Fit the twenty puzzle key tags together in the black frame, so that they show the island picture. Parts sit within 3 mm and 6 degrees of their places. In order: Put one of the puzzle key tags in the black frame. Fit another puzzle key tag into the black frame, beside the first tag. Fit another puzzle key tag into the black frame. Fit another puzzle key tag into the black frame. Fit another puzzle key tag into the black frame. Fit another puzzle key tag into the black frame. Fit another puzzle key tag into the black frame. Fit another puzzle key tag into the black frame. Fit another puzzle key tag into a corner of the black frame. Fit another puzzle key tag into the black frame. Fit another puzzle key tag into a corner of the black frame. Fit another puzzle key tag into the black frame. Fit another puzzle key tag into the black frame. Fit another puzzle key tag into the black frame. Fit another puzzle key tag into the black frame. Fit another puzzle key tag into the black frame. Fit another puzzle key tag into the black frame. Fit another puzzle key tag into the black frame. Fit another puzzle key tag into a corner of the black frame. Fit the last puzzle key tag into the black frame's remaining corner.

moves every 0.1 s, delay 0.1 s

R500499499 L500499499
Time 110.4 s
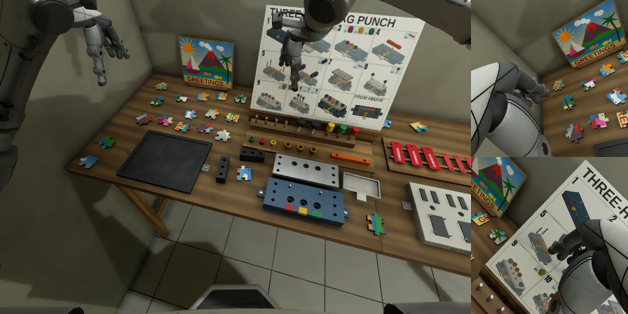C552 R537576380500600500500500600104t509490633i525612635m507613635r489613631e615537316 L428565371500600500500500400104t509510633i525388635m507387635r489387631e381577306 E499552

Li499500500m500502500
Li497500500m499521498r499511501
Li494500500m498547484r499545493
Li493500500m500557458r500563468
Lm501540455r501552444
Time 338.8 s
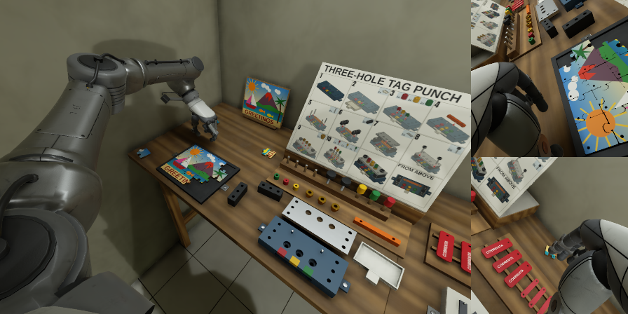C542 R645583271500600500534500594104t509490633i525612635m507613635r489613631e633515162 L472623416497600495411500546030t514482623i516417624m507453580r489457571e428545356 E528542

L496500533503463500500e492500498
L497500533503464500500e495498498
L498499534503464500500e499495499
L497500533503463500500e500493501
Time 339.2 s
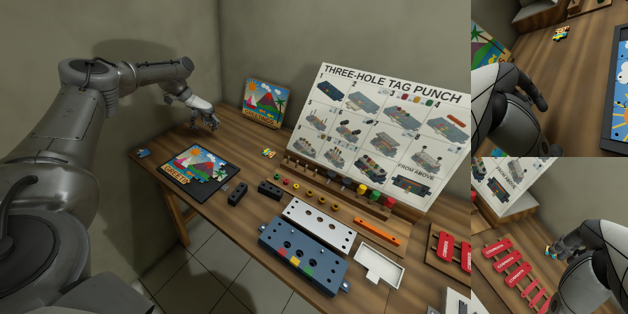C542 R645583271500600500534500594104t509490633i525612635m507613635r489613631e633515162 L470624431500600495400499494030t514482623i516417624m507453580r489457571e425547355 E528542

L497499533503463501500e505490502
L497500532503464501500e510490502
L498500532503464501500e519489505
L499500530502466501500e527490506
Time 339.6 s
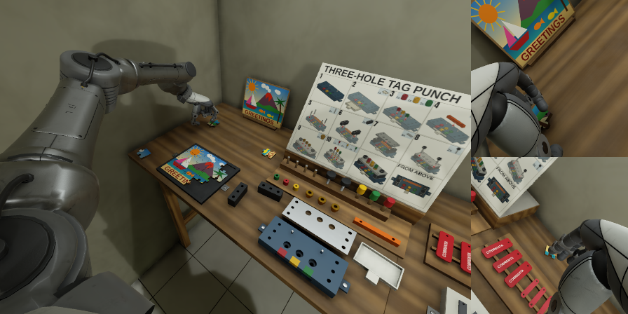C542 R645583271500600500534500594104t509490633i525612635m507613635r489613631e633515162 L469624445501600497417499444030t514482623i516417624m507453580r489457571e426543355 E528542

L500499524502473501500
L500499518502480502500
L500499509502489501500
L500499502
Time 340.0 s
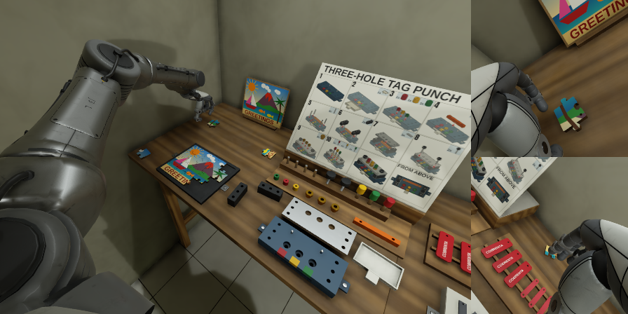C542 R645584271500600500534500594104t509490633i525612635m507613635r489613631e633515162 L468625455501600499444499417030t514482623i516417624m507453580r489457571e436540357 E528542

hold
hold
hold
hold
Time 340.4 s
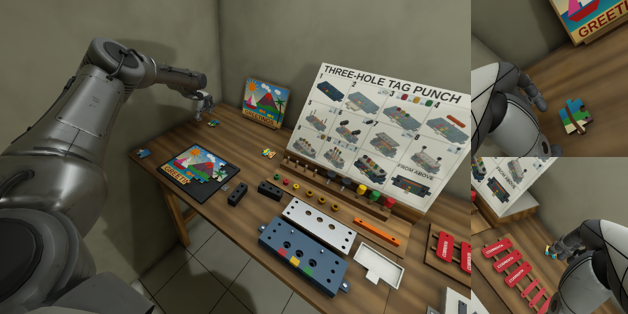C542 R645583271500600500534500594104t509490633i525612635m507613635r489613631e633515162 L468625457500600500449500414030t514482623i516417624m507453580r489457571e437539357 E528542

hold
L501499498
hold
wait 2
L508508502500499500500
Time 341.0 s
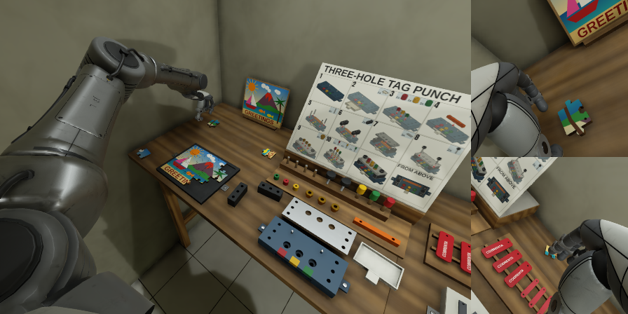C542 R645583271500600500534500594104t509490633i525612635m507613635r489613631e633515162 L469625457500600500449500414030t514482623i516417624m507453580r489457571e437539357 E528542

L515516505500498500500
L514519505500498500500
L508516503
L503511500500499500500
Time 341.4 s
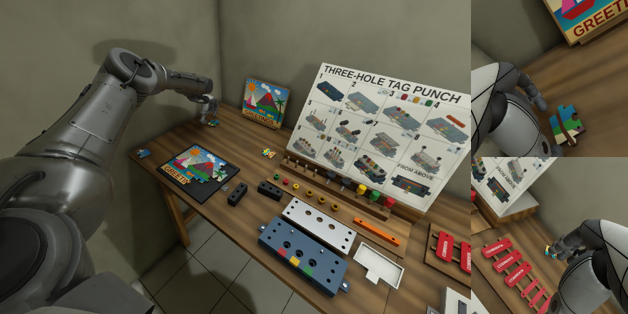C542 R645584271500600500534500594104t509490633i525612635m507613635r489613631e633515162 L473630459500600499451499413030t514482623i516417624m507453580r489457571e443545359 E528542

L500506498
hold
L499500498
Lt500498500i500501500
